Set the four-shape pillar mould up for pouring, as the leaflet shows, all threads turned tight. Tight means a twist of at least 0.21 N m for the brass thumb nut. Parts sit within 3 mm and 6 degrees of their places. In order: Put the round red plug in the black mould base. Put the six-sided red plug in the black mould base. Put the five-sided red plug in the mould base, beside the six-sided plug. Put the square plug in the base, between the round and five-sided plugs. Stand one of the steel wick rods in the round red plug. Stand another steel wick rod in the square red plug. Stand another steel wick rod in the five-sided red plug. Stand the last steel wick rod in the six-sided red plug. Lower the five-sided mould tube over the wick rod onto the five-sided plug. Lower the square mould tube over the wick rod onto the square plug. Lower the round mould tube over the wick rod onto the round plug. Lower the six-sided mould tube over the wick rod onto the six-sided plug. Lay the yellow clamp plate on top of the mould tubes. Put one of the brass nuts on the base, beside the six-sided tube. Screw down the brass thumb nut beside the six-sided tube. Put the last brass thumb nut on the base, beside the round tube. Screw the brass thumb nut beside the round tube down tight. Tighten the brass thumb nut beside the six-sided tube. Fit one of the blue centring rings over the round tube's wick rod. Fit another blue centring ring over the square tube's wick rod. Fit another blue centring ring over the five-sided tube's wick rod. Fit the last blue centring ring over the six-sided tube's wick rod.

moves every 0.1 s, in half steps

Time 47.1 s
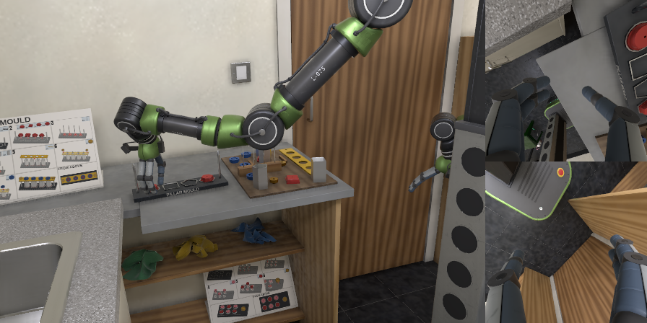C519 R646638539474595517413469539126t500425646i512574647m488574647e720565497 L426605515501600500524500597049t500533645i512468646m488468647e506558486

L528498550500520502500
L545498584502532502500t500502500i500498500m500498500
L558498603502538502500
L565498616502540502500
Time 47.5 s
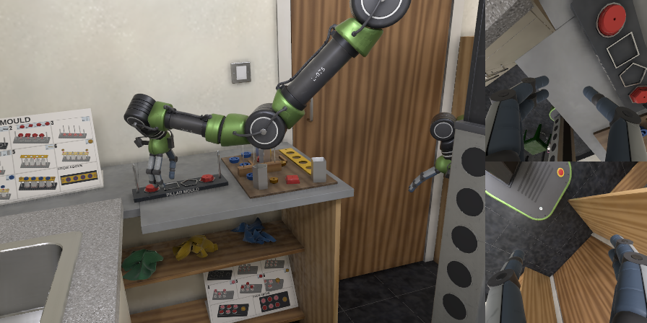C519 R645638539474595517413469539126t500425646i512574647m488574647e720565497 L433605529499600500541500591052t500535645i512466646m488466646e509559490

L569502618500538500500
L571506618500534500500
L571508618498528500500
L573510618498524500500
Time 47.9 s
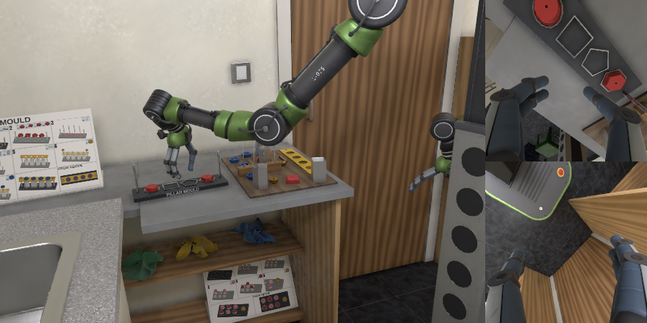C519 R646638539474595517413469539126t500425646i512574647m488574647e720565497 L442606546499600500556501583053t500535645i512466646m488466646e512560499

L573512616498522500500
L577512615498522498500
L579510613498522498500
L585506609498524498500
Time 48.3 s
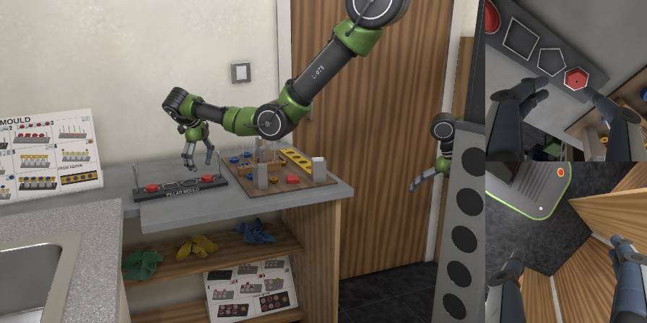C519 R646638539474595517413469539126t500425646i512574647m488574647e720565497 L456609567500600498567502574053t500535645i512466646m488466646e516559508

L587504608500524498500
L592502604502524498500
L594502600502524498500
L598502596502522498500
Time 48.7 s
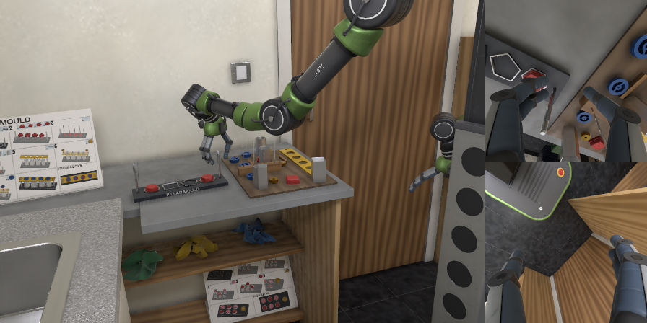C519 R646638539474595517413469539126t500425646i512574647m488574647e720565497 L470609584500600498577501564053t500535645i512466646m488466646e521558517

L601504595502520500500
L603508591502518500500
L605510587502514500500
L607514585504512500500
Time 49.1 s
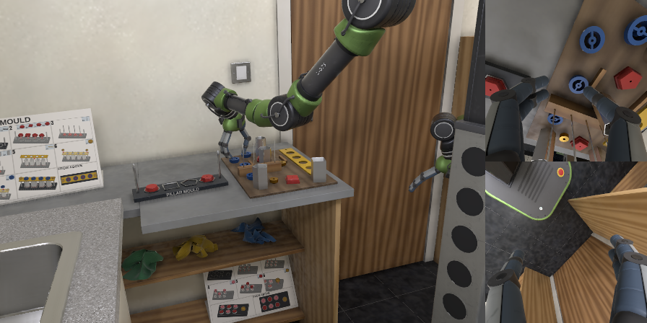C519 R646638539474595517413469539126t500425646i512574647m488574647e720565497 L487611600500600498582501557053t500535645i512466646m488466646e527558524

L610514583504510500500
L608516579502510500500
L602516575502510500500
L587512563502508500500
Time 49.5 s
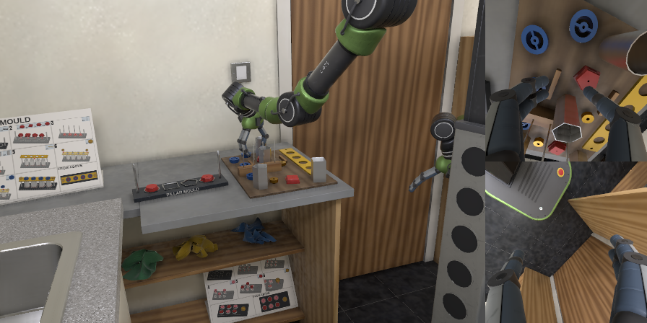C519 R646638539474595517413469539126t500425646i512574647m488574647e720565497 L504614613500600499586501552053t500535645i512466646m488466646e534557530

L568510550502506498500
L542504530
L521502514
hold
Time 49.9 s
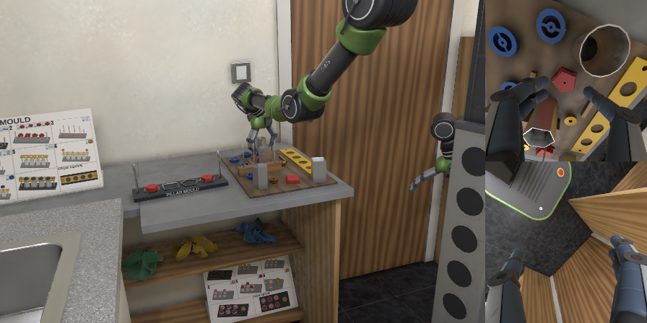C519 R646638539474595517413469539126t500425646i512574647m488574647e720565497 L511615618500600500587500550053t500535645i512466646m488466646e538556534

hold
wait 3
L500498496
L498498496
hold
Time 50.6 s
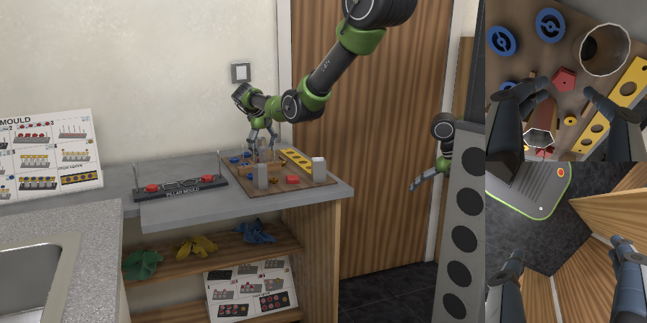C519 R646638539474595517413469539126t500425646i512574647m488574647e720565497 L511615618500600500587500550053t500535645i512466646m488466646e538556534

hold
hold
hold
L500514498500502502500t500499500i500501500m500501500
L500530496t500495500i500504500m500504500
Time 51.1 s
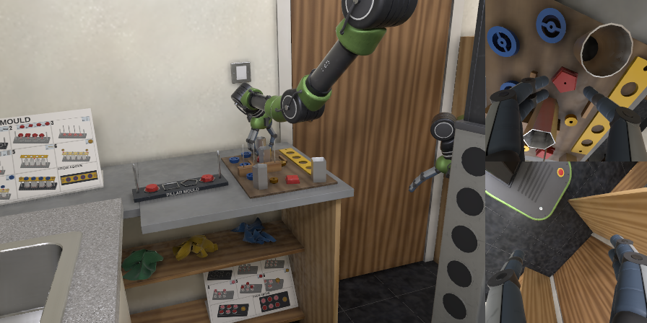C519 R646638539474595517413469539126t500425646i512574647m488574647e720565497 L510616618500600500587500550052t500535645i512466646m488466646e538556534

L500540496t500499500i500501500m500501500
L500538498t500494499i500504499m500505499
L500524498t500498500i500501500m500501500
Lt500495500i500504500m500504500
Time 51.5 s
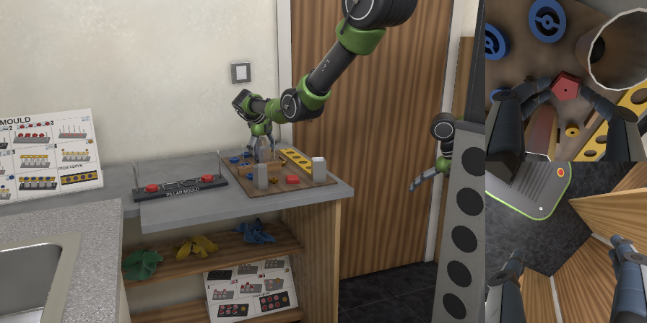C519 R646638539474595517413469539126t500425646i512574647m488574647e720565497 L510622618500600500587501549044t500530645i512469646m488469646e537555534

Lt500502501i500500501m500499501
hold
hold
Lt500495500i500505500m500505500
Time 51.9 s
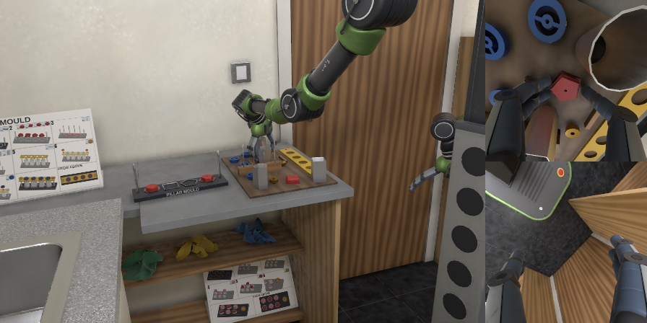C519 R646638539474595517413469539126t500425646i512574647m488574647e720565497 L510622618500600500587501549046t500532646i512469647m488469647e537555534

hold
Li500506500m500506500
Lt500494500i500506500m500506500
Li500506500m500506500
Lt500499499i500501499m500502499
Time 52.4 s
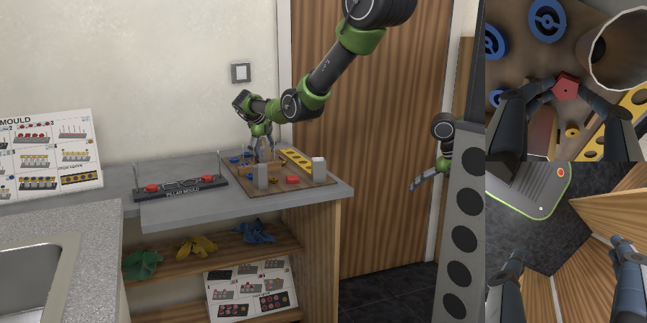C519 R646638539474595517413469539126t500425646i512574647m488574647e720565497 L510622618500600500587501549034t500526646i512476647m488475647e537555534

Lt500495498i500504498m500504498
Lt500490497i500507498m500507498
Lt500488497i500509498m500509498
hold
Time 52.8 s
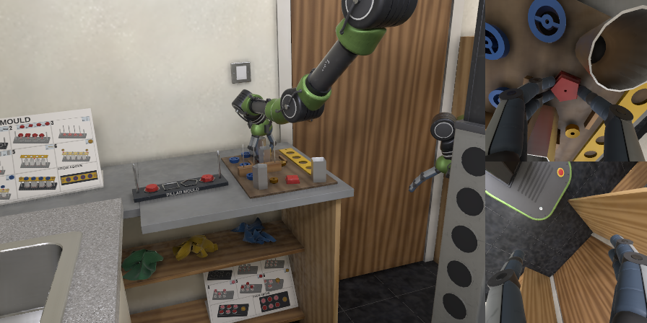C519 R646638539474595517413469539126t500425646i512574647m488574647e720565497 L510622618500600500587501549032t500525645i512476647m488475647e537555534

Lt500489497
hold
L500494498
L500484498
L491466489500496500500
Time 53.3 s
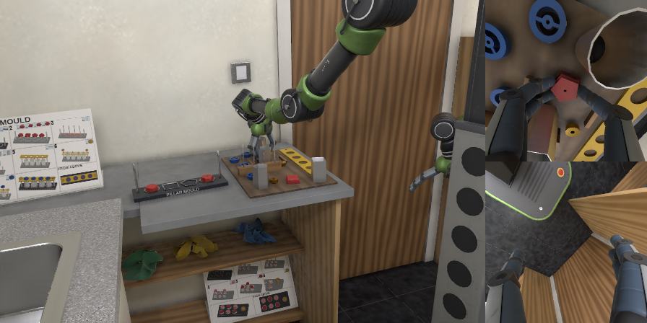C519 R646638539474595517413469539126t500425646i512574647m488574647e720565497 L510621618500600500587501549032t500525645i512476647m488475647e537556534

L472448474500490502500
L446436453500482502500
L423436437498476504500
L408448424496472504500
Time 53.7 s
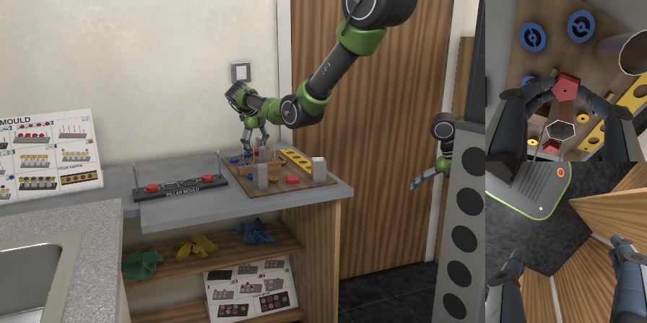C519 R646638539474595517413469539126t500425646i512574647m488574647e720565497 L502611611498600499582502558032t500525645i512476647m488475647e536559529

L398462419494470505500
L392476419492468505500
L388482421494468505500
L386484422496470504500
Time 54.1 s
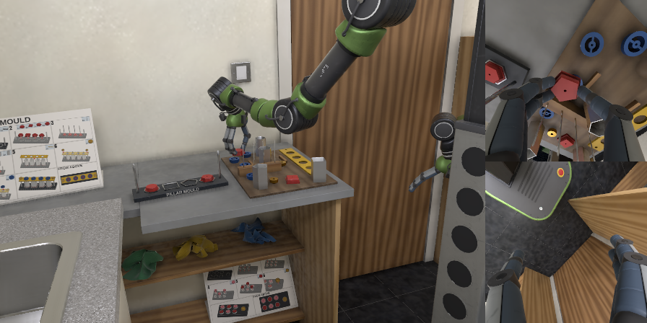C519 R646638539474595517413469539126t500425646i512574647m488574647e720565497 L484607598496600495570506571032t500525645i512476647m488475647e531560523

L384488424498472504500
L384490426498474504500
L386496424498472506500
L388504423500470504500
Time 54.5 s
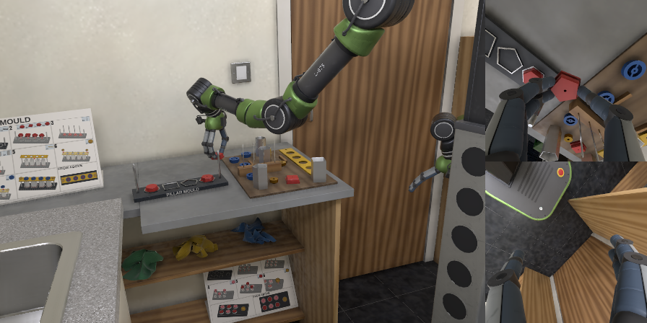C519 R646638539474595517413469539126t500425646i512574647m488574647e720565497 L465606586495600493558508581032t500525645i512476647m488475647e523558519

L392514417502468502500
L403526412506466499500
L415540407508466497500
L433546414510468495500
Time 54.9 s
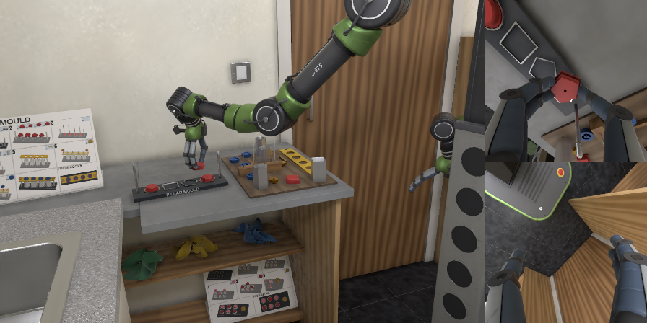C519 R646638539474595517413469539126t500425646i512574647m488574647e720565497 L449611572498600496542505591032t500525645i512476647m488475647e516557512

L450544426510472495500
L468532447506478497500
L484518471
hold
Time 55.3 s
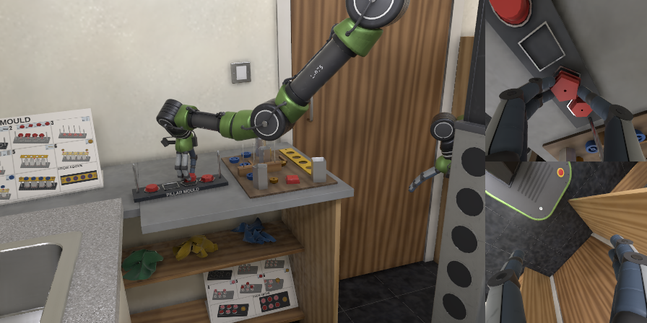C519 R646638539474595517413469539126t500425646i512574647m488574647e720565497 L444617563500600499531501595032t500525645i512476647m488475647e514559506

hold
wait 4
L504496500
hold
hold
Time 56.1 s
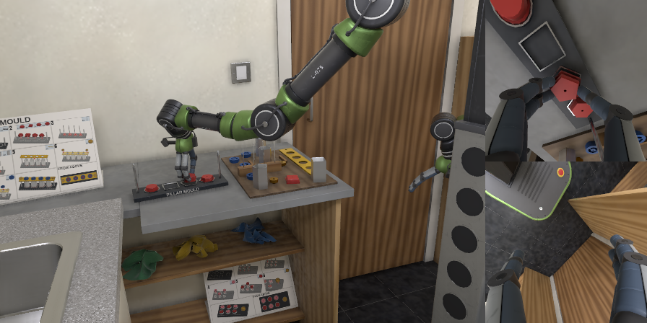C519 R646638539474595517413469539126t500425646i512574647m488574647e720565497 L444617564500600499531501595032t500525645i512476647m488475647e514559506

hold
hold
L502500498502500500500
L500504498
L500506498t500490497i500510497m500510497
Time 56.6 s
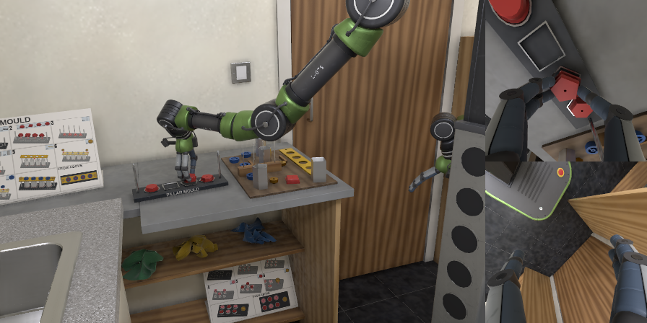C519 R646638539474595517413469539126t500425646i512574647m488574647e720565497 L444617564500600500531500595032t500525645i512476647m488475647e514559506

L500508498
L500508498
L500510498
L502510498
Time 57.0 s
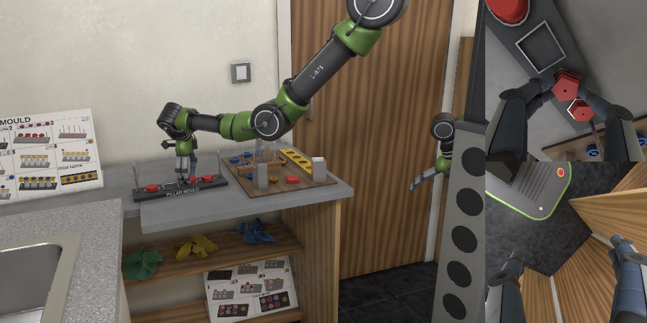C519 R646638539474595517413469539126t500425646i512574647m488574647e720565497 L443619563500600500531500595032t500525645i512476647m488475647e514559506

L502510500
L502508500
L502506500
L502498498
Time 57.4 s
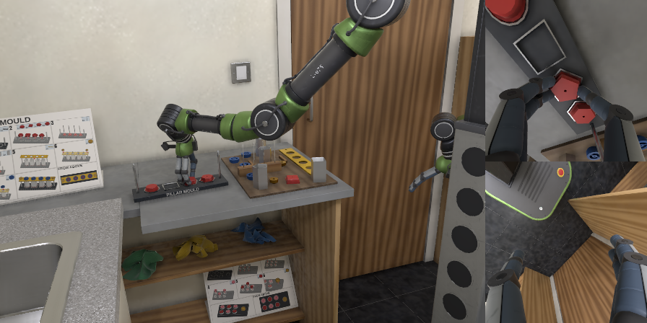C519 R646638539474595517413469539126t500425646i512574647m488574647e720565497 L443620563500600500531500595032t500525645i512476647m488475647e514558506

hold
hold
hold
hold
hold
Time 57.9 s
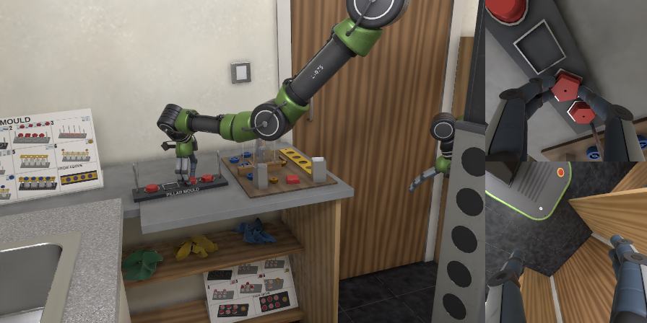C519 R646638539474595517413469539126t500425646i512574647m488574647e720565497 L443620563500600500531500595032t500525645i512476647m488476647e514559506

Lt500493498i500506498m500506498
Lt500498500i500501500m500502500
Lt500501500i500499500m500499500
Lt500502500i500497500m500497500
Lt500503500i500496500m500496500
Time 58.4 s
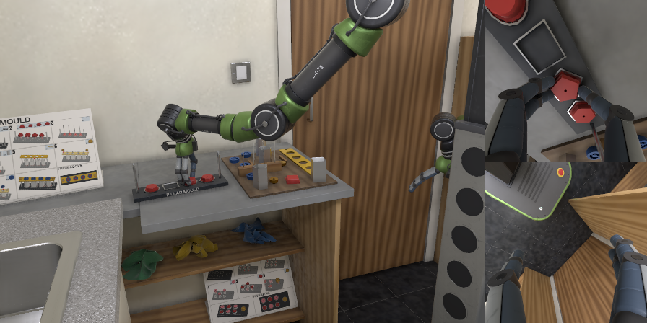C519 R646638539474595517413469539126t500425646i512574647m488574647e720565497 L443620563500600500531500595035t500527646i512474647m488474647e514559506

Lt500505500i500494500m500494500
Lt500509500i500489500m500489500
Lt500508500i500490500m500489500
Li500495500m500494500
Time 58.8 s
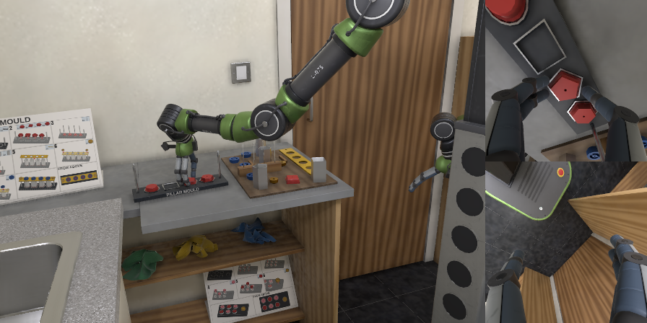C519 R646638539474595517413469539126t500425646i512574647m488574647e720565497 L443620563500600500531500595053t500534645i512465647m488465647e514559506

Lm500499500
L502490500
L502472500
L502448500m500501500
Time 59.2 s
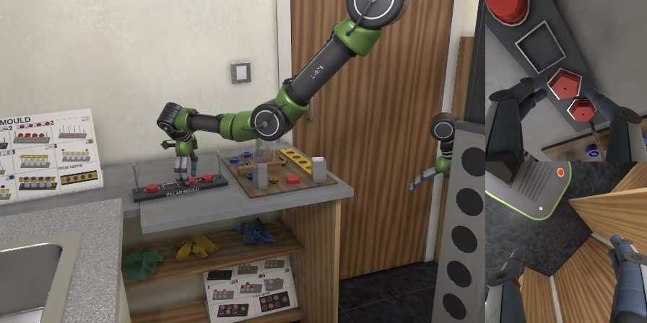C519 R646638539474595517413469539126t500425646i512574647m488574647e720565497 L443618563500600500531500595056t500536645i512464647m488463647e514559506

L502422498
L508404499
L522390498
L545390496500498500500
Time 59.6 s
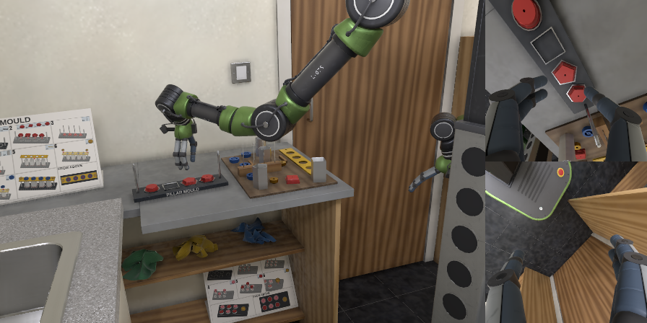C519 R646638539474595517413469539126t500425646i512574647m488574647e720565497 L445603563500600500531500595056t500536645i512464647m488464647e515559506

L577410494500494500500
L605438493500488500500
L625468492500486498500
L633486493500486498500
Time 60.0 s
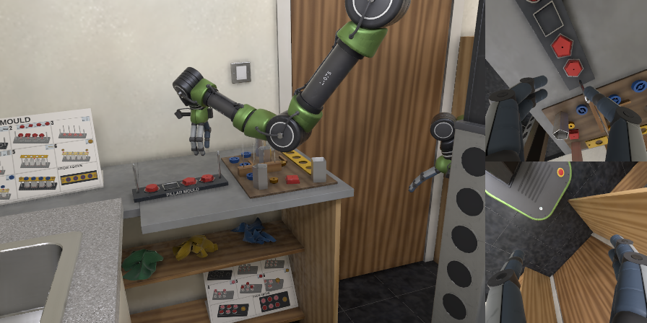C519 R646638539474595517413469539126t500425646i512574647m488574647e720565497 L458593563499600501526500597056t500536645i512464647m488464647e524566504

L637496493498486498500
L637500493498486498500
L637502491500486498500
L635506491500486500500
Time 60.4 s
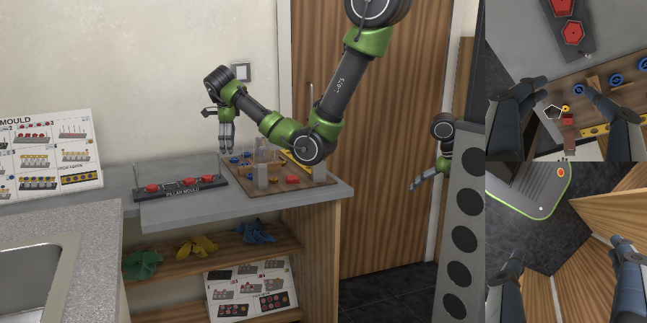C519 R646638539474595517413469539126t500425646i512574647m488574647e720565497 L483593562499600500517500599056t500536645i512464647m488464647e539575499

L635514491500484500500
L633522491500484500500
L629532493500486498500
L627542492500488498500
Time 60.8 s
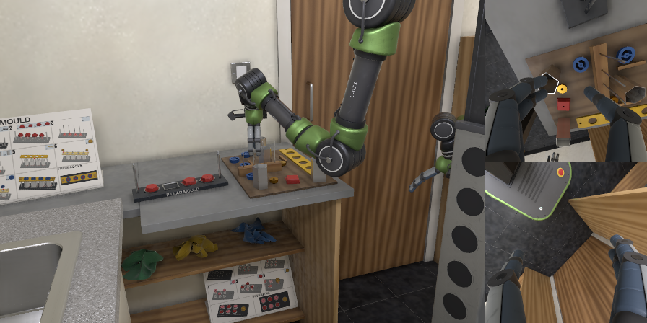C519 R646638539474595517413469539126t500425646i512574647m488574647e720565497 L504597561499600500509500600056t500536645i512464647m488464647e555581491

L621554492500492498500
L617564492500492498500
L607570493500494500500
L597570494500494500500
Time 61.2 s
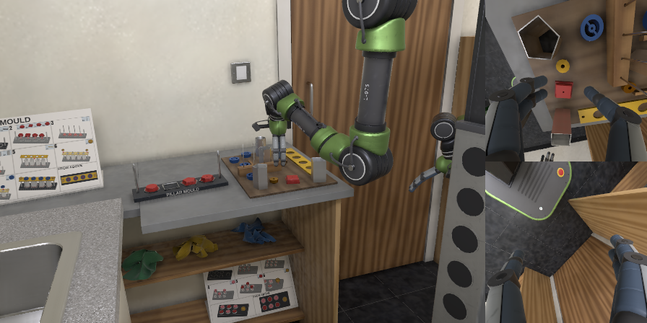C519 R646638539474595517413469539126t500425646i512574647m488574647e720565497 L521606560500600500504500600056t500536645i512464647m488464647e568583479

L577564494
L557550495502496500500
L532532497
hold
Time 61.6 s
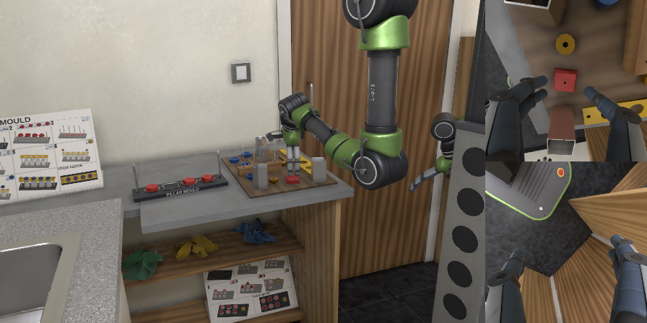C519 R646638539474595517413469539126t500425646i512574647m488574647e720565497 L532615559499600500502500600056t500536645i512464647m488464647e574583470

L504504498
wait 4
L498500500
hold
hold
hold
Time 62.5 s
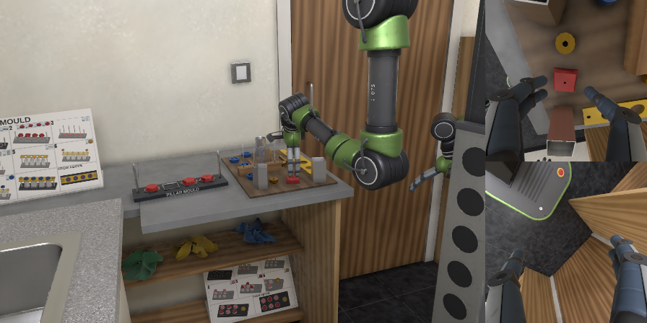C519 R646638539474595517413469539126t500425646i512574647m488574647e720565497 L532615559499600500502500600056t500536645i512464647m488464647e574583470

L500516496498500498500t500498500i500502500m500502500
L500532494
L500542494t500494499i500505499m500505499
L500538496t500498500i500502500m500502500
